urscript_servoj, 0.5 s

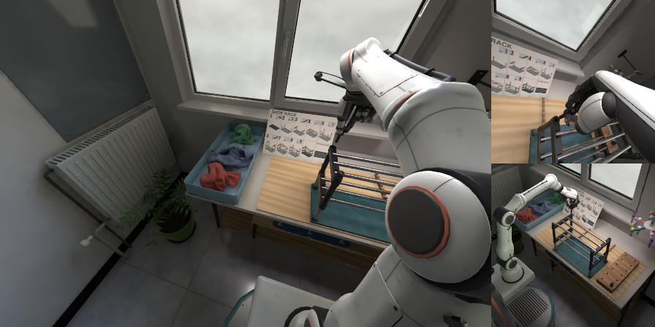R joints -5 7 82 -47 70 25, 687 -21 389, 5 -4 -100, 84 -53 6, 13, tips 21 47 176, 33 81 178, 8 81 178, -14 61 79, -31 59 72. Torso joints 458. Base. Camera 21 182 731, 70 21 -68, 29 -96 0
servoj([-0.0830, 0.1198, 1.4316, -0.8135, 1.2283, 0.4294])
rq_move(231)
set_thumb([0.021, 0.047, 0.176])
set_index([0.033, 0.081, 0.178])
set_middle([0.008, 0.081, 0.178])
set_ring([-0.014, 0.061, 0.079])
set_little([-0.031, 0.059, 0.072])
set_torso([0.458])
set_base([0.000, 0.000, 0.0000])

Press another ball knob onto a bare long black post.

servoj([-0.0898, 0.1190, 1.4676, -0.8062, 1.1975, 0.4666])
rq_move(255)
set_thumb([0.021, 0.057, 0.174])
set_index([0.032, 0.076, 0.176])
set_middle([0.008, 0.075, 0.175])
set_ring([-0.014, 0.062, 0.079])
set_little([-0.030, 0.059, 0.072])
set_base([0.000, 0.000, 0.0003])
